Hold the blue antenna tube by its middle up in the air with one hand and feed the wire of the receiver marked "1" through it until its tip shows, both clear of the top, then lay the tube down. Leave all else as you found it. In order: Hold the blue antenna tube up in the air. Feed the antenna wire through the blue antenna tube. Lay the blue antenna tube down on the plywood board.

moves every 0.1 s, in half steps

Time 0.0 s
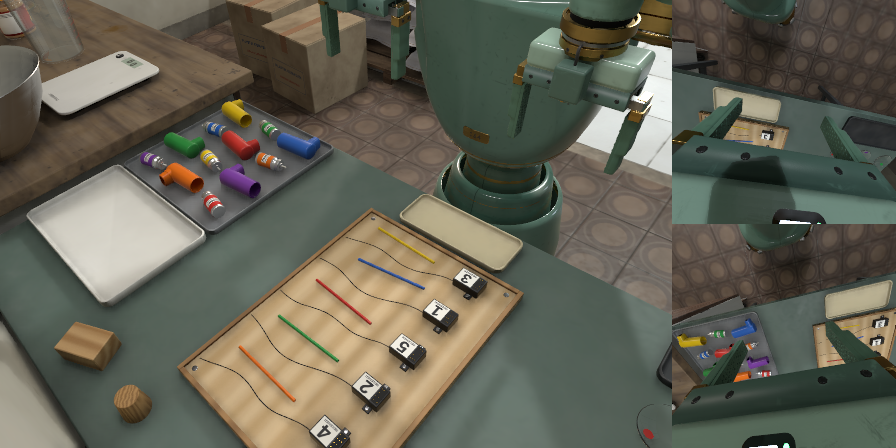C544 R506578414500600501572500431110e469529476 L563589373500600499572500430110e630552351

R502498501500500500496 L500498500500500500495
R501500496501504498500 L499500497500496500500
R502502486500508494486 L494502492500492500484
R504508468502518488500 L485504480500484500500
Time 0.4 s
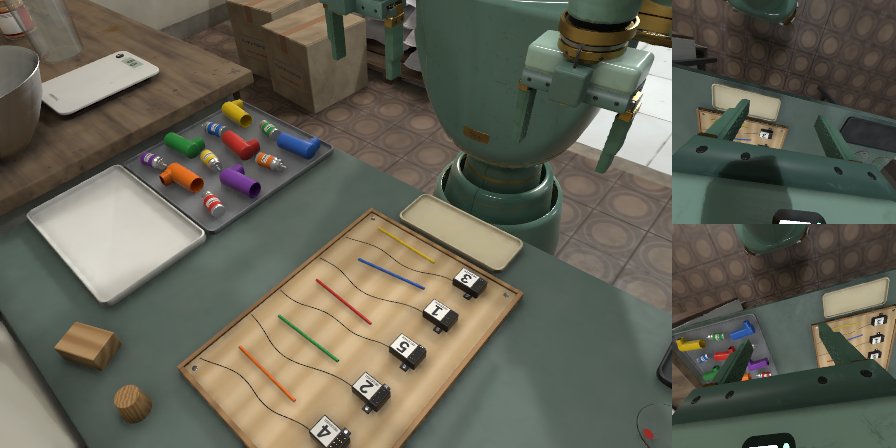C544 R506578412503600501569498428092e469530475 L562589371500600500575500433092e630552351

R507512447502530482481 L475506469500472500480
R508518429502542473500 L466508455500462500500
R511524413502550467481 L457510444500454500480
R510530404503556465500 L453512438498448499500
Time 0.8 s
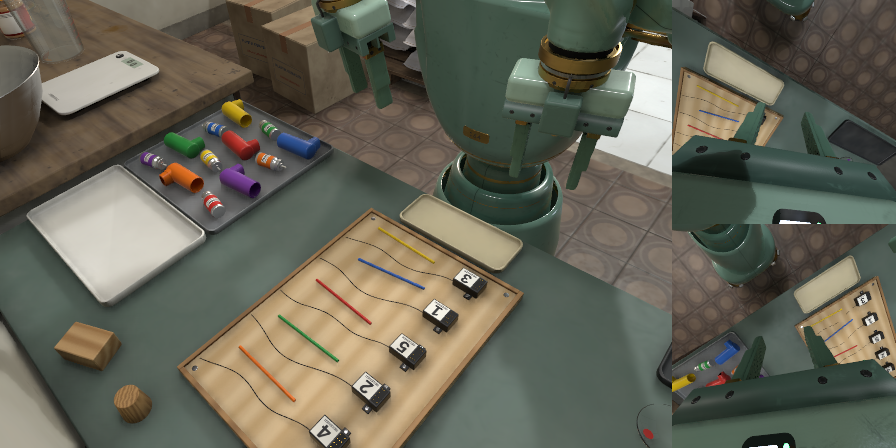C544 R508583396523597499541489410054e471538465 L554591361501600500591500458052e625552350

R511532403502560463480 L453514438497446501480
R511536403502560463500 L453516438497446501500
R510540404502560463484 L452518440497446501482
R509548408502560463500 L453520438497446501500
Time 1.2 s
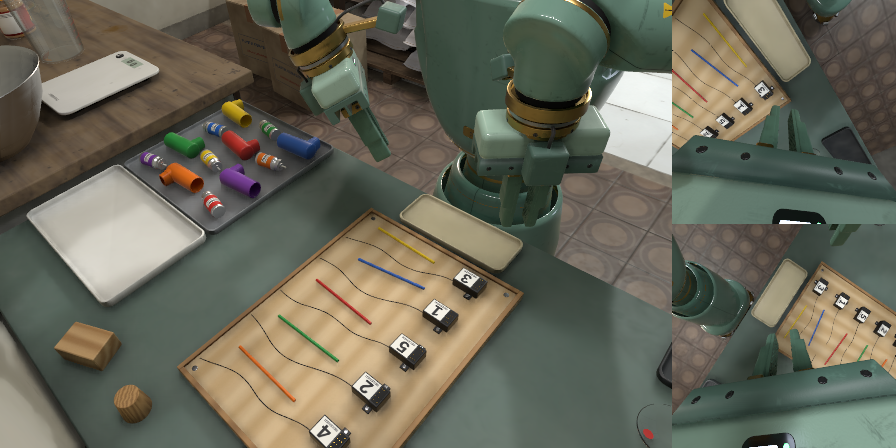C544 R510591375545588487496487401018e474552454 L543595348501600500600499497014e616551350

R507554414501560465500 L455522439499446502500
R505564422501560465500 L456528441497446501500
R504572430502558463500 L457534444497448501500
R501572446500550468500 L462538454497452501500
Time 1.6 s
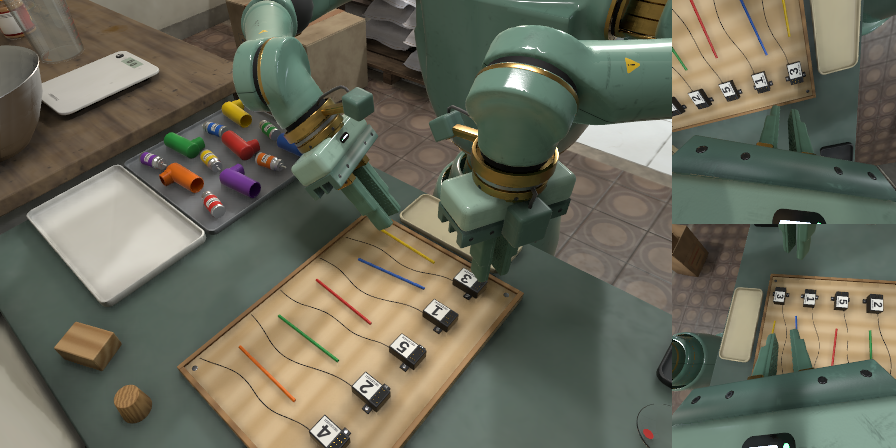C544 R510605359557575467453496412018e476568450 L534601336501600501594499535014e606553350

R499568464499536479500 L473540466497458501500
R499552483499520489500 L485534480497468501500
R502534494 L494524492499480502500
R501518498 L499512497499490502500
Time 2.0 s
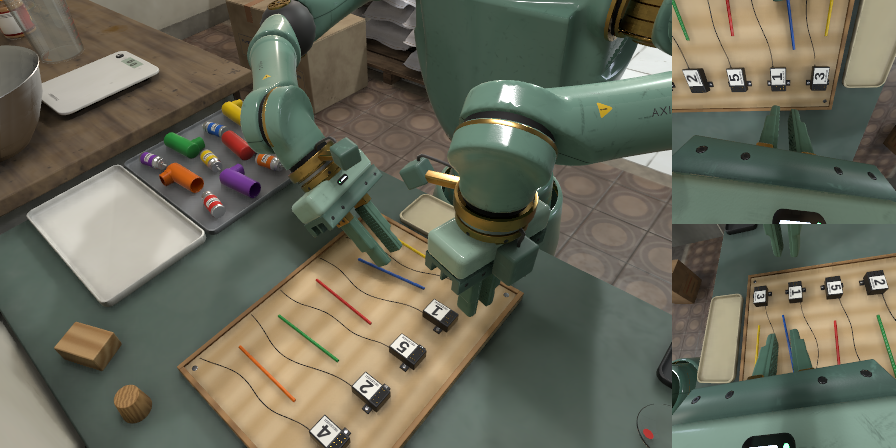C544 R510615356558571460443500418018e476578450 L531608332501600501584499554014e601555350

L500504500
hold
hold
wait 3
R501498503 L501498503
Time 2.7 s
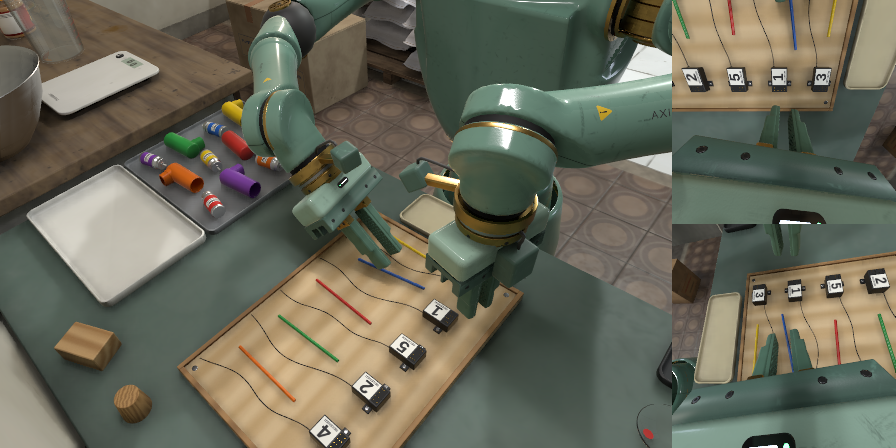C544 R510616355558571460443500418018e476578450 L531608332500600500584500554014e601556350

L501496503
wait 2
R502498501500500500493
R502500501
R502504501
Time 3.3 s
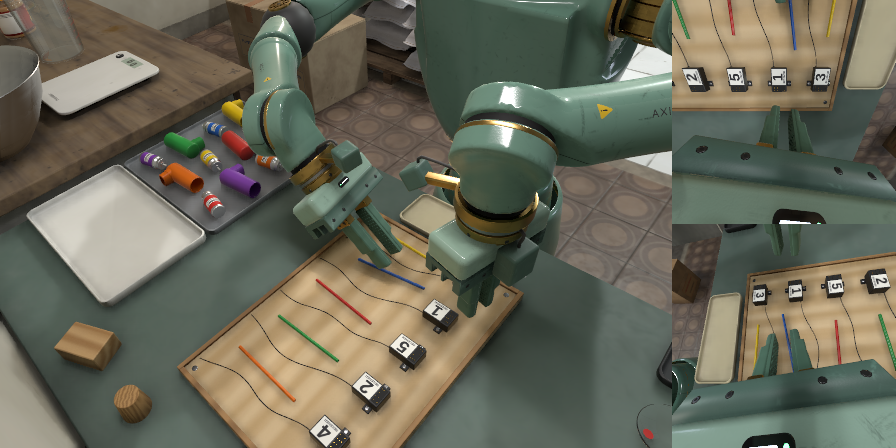C544 R510616356558571460443500418018e476578450 L531608332500600500584500554014e601556350

R503508499
R504510499
R504510499
R503508499500498500500
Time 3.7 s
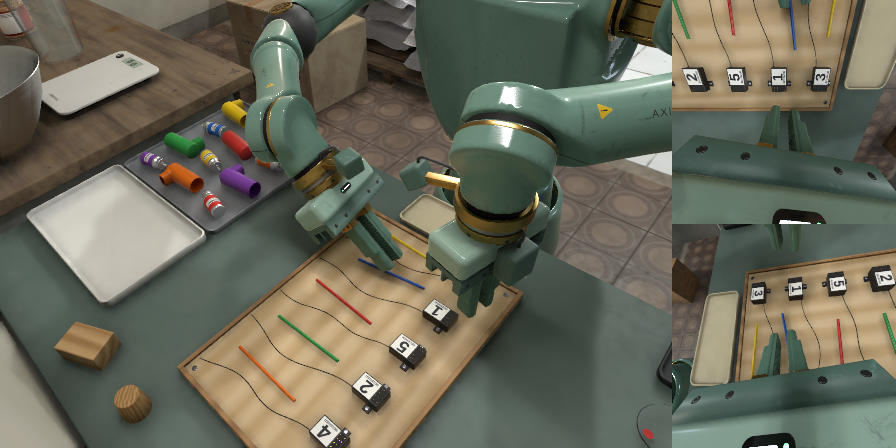C544 R511618355558571460443500418011e477580450 L531608332500600500584500554014e601556350

R503508499
R503508499
R503510499
R503510499
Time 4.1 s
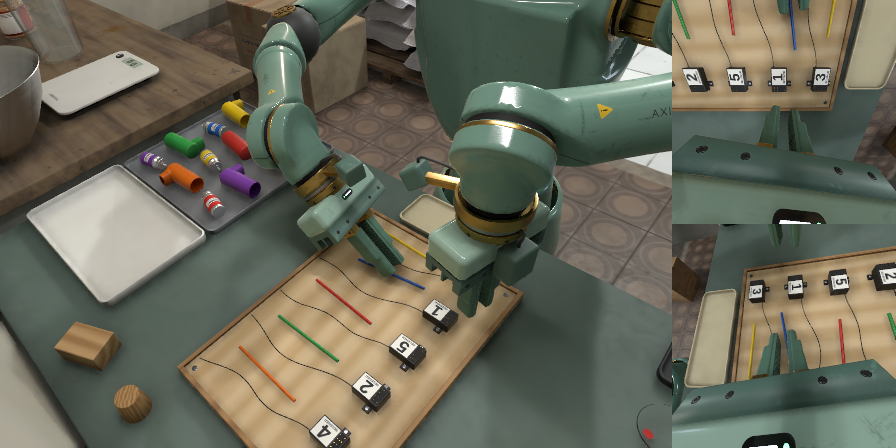C544 R511620355558571460443500418011e478581449 L531608332500600500584500554014e601556350

R503510499
R503508499
R502506501
R502498501
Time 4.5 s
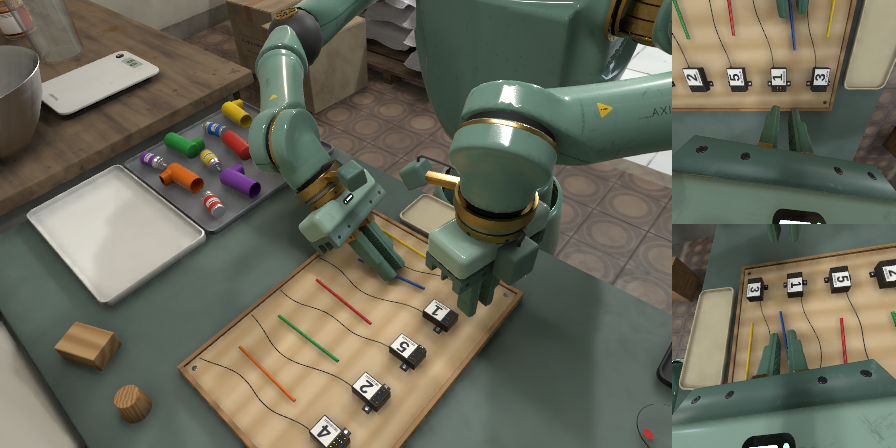C544 R512622354558571460443500418011e478581449 L531608332500600500584500554014e601556350

hold
hold
hold
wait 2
R500498500500500500489
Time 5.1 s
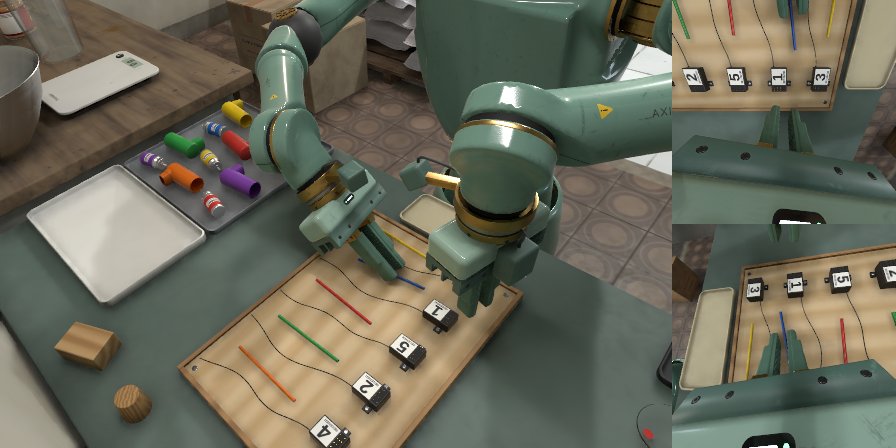C544 R512622354558571460443500418011e478581449 L531608332500600500584500554014e601556350

hold
R501498503
hold
hold
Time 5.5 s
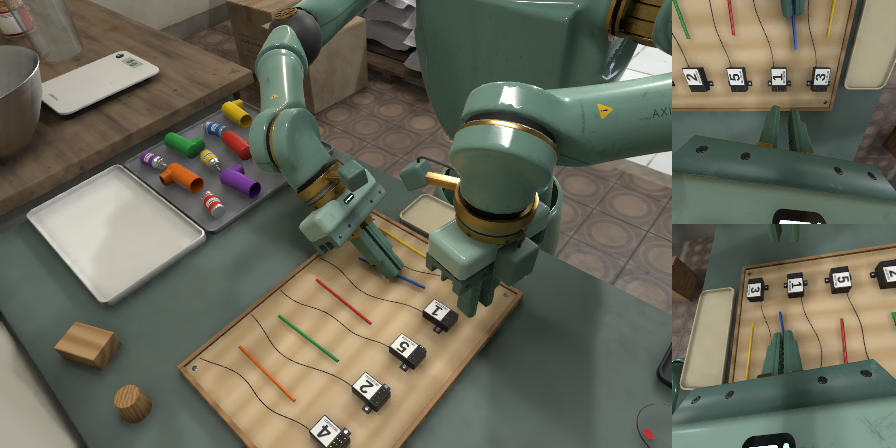C544 R512621354558571460443500418003e478581449 L531608332500600500584500554014e601556350

R499488502497498503500 L496498505
R497472503493496508500 L489498509500498500500
R478450510489492520500 L475498517500494500500
R456432517485490527500 L462500527500492500500
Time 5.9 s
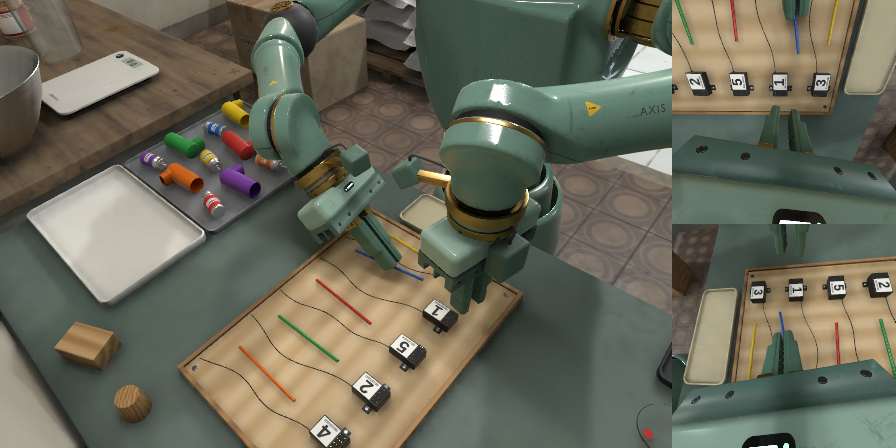C544 R510616355554573459446492416003e476577450 L528608334500600500583500556014e598555350

R431428526481488532500 L445500539500488500500
R412438532481486532500 L430502547500486500500
R400450537481486532500 L420506552499484502500
R395460537481488532500 L417512555497482501500
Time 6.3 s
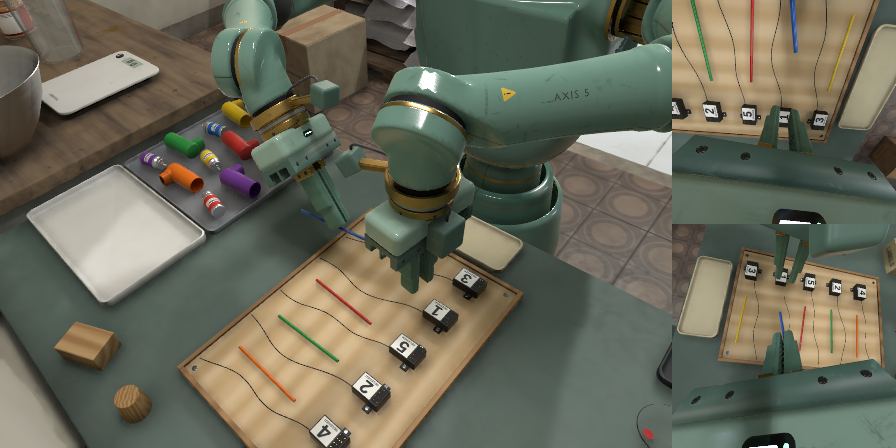C544 R492603361540578452459469414003e466567459 L514609343500600501577499564014e585554354

R395468537481488534500 L421518554497482501500
R398472536483488534500 L427524550499484502500
R419480528483488534500 L441530538499488502500
R450488517481488532500 L459534529499490502500
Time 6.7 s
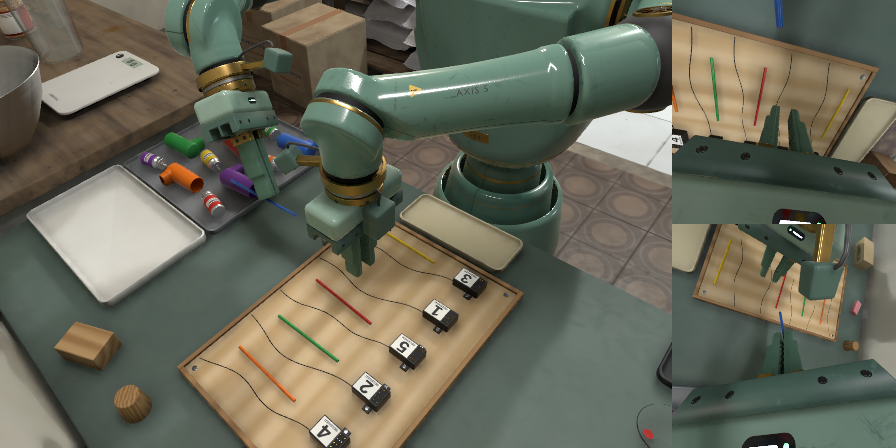C544 R472597369526579444477449417003e459563471 L499614354500600500569500572014e571557362

R479494508487492521500 L478532516500492500500
R493496502 L492522506
L499512502499498502500
R502500501
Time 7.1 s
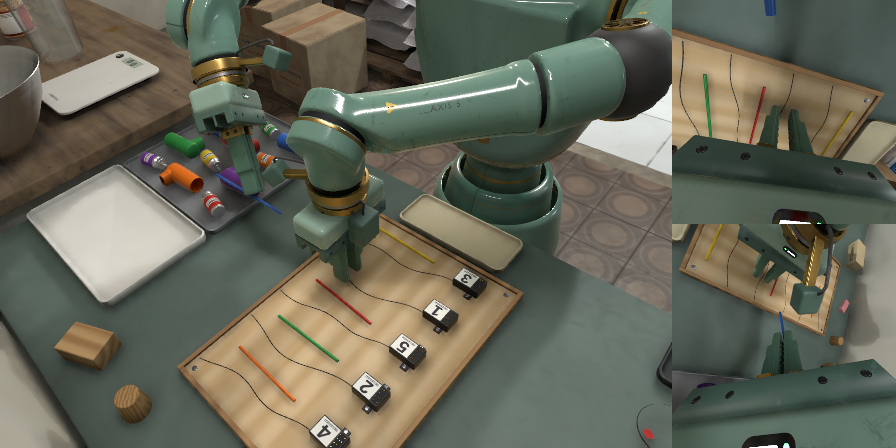C544 R468597369520578441485443419003e457563474 L496619356500600500566499575014e567560363

hold
hold
hold
L501502498
